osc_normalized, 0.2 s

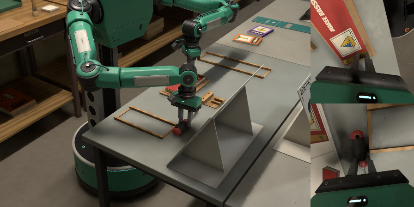R 696 -240 16, 2 -5 -100, -98 -20 -1, 26. L 463 84 49, 1 0 -100, -88 47 -1, 17. Base. Camera 1470 -1241 897, -58 62 -53, 73 68 0

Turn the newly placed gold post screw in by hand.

[0.000, 0.000, 0.000, 0.000, 0.000, 0.000, 0.99, 0.000, 0.000, 0.000, 0.001, 0.003, 0.008, 0.99, 0.000, 0.000, 0.000]
